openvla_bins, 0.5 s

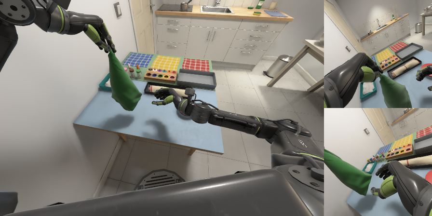R -32 -48 523, -94 12 31, 10 -79 61, 41, tips 15 19 124, 21 74 125, 4 75 125, -12 75 121, -27 77 109. L -184 -211 391, 30 41 86, -26 90 -34, 0, tips 12 -47 123, 22 -49 125, 5 -52 127, -12 -47 122, -28 -49 109. Base. Camera 578, 0 -61 -79

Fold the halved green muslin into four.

128 128 128 128 128 128 109 128 128 128 128 128 128 128 128 128 128 128 128 128 128 128 129 127 131 128 98 62 0 128 128 128 128 128 128 128 128 128 128 128 128 128 128 128 128 128 128
